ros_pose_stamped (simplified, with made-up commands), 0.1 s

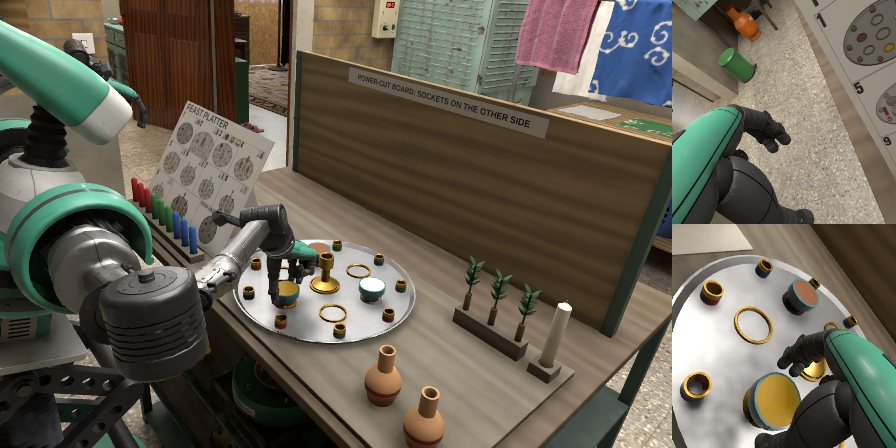R 434 -258 54, 1 -1 -100, 91 41 0, 66, tips 15 6 124, 24 87 125, 6 88 125, -10 39 64, -21 39 58. L 410 456 203, -1 0 -100, -98 -17 1, 67, tips 15 -6 125, 24 -88 126, 6 -88 125, -10 -40 66, -22 -39 60. Base. Camera -71 -927 620, 61 65 -45, 75 -66 7
right_pose: {position: {x: 0.4344, y: -0.2583, z: 0.0538}, orientation: {x: 0.542, y: 0.840, z: -0.003, w: 0.005}}
right_gripper: {position: 0.0664}
right_thumb: {thumb_x: 0.0148, thumb_y: 0.0060, thumb_z: 0.1245}
right_index: {index_x: 0.0237, index_y: 0.0873, index_z: 0.1253}
right_middle: {middle_x: 0.0063, middle_y: 0.0876, middle_z: 0.1252}
right_ring: {ring_x: -0.0097, ring_y: 0.0390, ring_z: 0.0642}
right_little: {little_x: -0.0212, little_y: 0.0385, little_z: 0.0580}
left_pose: {position: {x: 0.4100, y: 0.4558, z: 0.2029}, orientation: {x: 0.766, y: -0.643, z: -0.003, w: 0.001}}
left_gripper: {position: 0.0670}
left_thumb: {thumb_x: 0.0151, thumb_y: -0.0059, thumb_z: 0.1246}
left_index: {index_x: 0.0237, index_y: -0.0877, index_z: 0.1256}
left_middle: {middle_x: 0.0058, middle_y: -0.0881, middle_z: 0.1252}
left_ring: {ring_x: -0.0100, ring_y: -0.0401, ring_z: 0.0661}
left_little: {little_x: -0.0216, little_y: -0.0394, little_z: 0.0599}
base: {forward: 0.0000, left: 0.0000, turn_left: 0.000}

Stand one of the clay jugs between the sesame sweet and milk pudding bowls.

right_pose: {position: {x: 0.4335, y: -0.2667, z: 0.0692}, orientation: {x: 0.554, y: 0.832, z: -0.004, w: 0.004}}
right_thumb: {thumb_x: 0.0149, thumb_y: 0.0064, thumb_z: 0.1245}
right_middle: {middle_x: 0.0063, middle_y: 0.0874, middle_z: 0.1252}
right_ring: {ring_x: -0.0097, ring_y: 0.0400, ring_z: 0.0648}
right_little: {little_x: -0.0210, little_y: 0.0388, little_z: 0.0584}
left_pose: {position: {x: 0.4099, y: 0.4559, z: 0.2029}, orientation: {x: 0.766, y: -0.643, z: -0.003, w: 0.001}}
left_gripper: {position: 0.0673}
left_thumb: {thumb_x: 0.0152, thumb_y: -0.0064, thumb_z: 0.1245}
left_index: {index_x: 0.0233, index_y: -0.0882, index_z: 0.1256}
left_middle: {middle_x: 0.0059, middle_y: -0.0883, middle_z: 0.1253}
left_ring: {ring_x: -0.0101, ring_y: -0.0395, ring_z: 0.0661}
left_little: {little_x: -0.0215, little_y: -0.0394, little_z: 0.0600}
base: {forward: -0.0001, left: -0.0001, turn_left: 0.000}
